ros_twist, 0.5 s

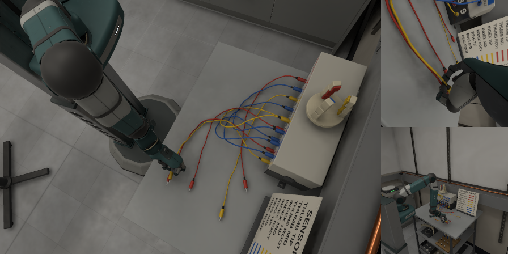R 418 -244 30, -2 -45 -89, 100 -3 -1, 0, tips 20 41 107, 22 54 107, 7 45 63. Base. Camera 642 -305 945, -22 25 -94, 94 33 -13

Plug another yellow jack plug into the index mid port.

twist: {linear: {x: -0.047, y: 0.013, z: -0.043}, angular: {x: 0.00, y: 0.00, z: -0.05}}
gripper: {position: 0.000}
thumb: {thumb_x: 0.000, thumb_y: 0.000, thumb_z: 0.000}
index: {index_x: 0.000, index_y: 0.000, index_z: 0.000}
middle: {middle_x: 0.000, middle_y: 0.000, middle_z: 0.000}
cmd_vel: {linear: {x: 0.000, y: 0.000}, angular: {z: 0.000}}
